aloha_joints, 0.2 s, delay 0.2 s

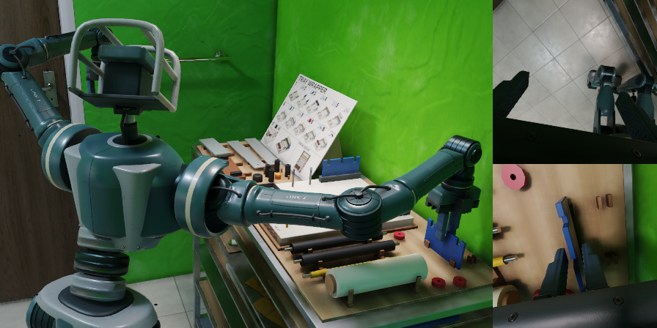R joints 135 83 -119 60 -94 106 -74, 349 -673 68, 0 0 -100, 76 -65 0, 20. L joints 2 133 11 94 134 -97 11, 357 412 218, 0 0 -100, 0 -100 0, 110. Torso joints 247. Base. Camera -768 -771 640, 80 46 -37, 51 -86 3
[0.033, 2.323, 0.190, 1.647, 2.344, -1.688, 0.186, 1.00, 2.356, 1.451, -2.074, 1.052, -1.636, 1.853, -1.296, 0.18, 0.247, 0.000, 0.000, 0.000]

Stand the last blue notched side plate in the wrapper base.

[0.033, 2.323, 0.190, 1.648, 2.344, -1.688, 0.187, 1.00, 2.354, 1.452, -2.074, 1.053, -1.635, 1.851, -1.296, 0.00, 0.247, 0.000, 0.000, 0.000]
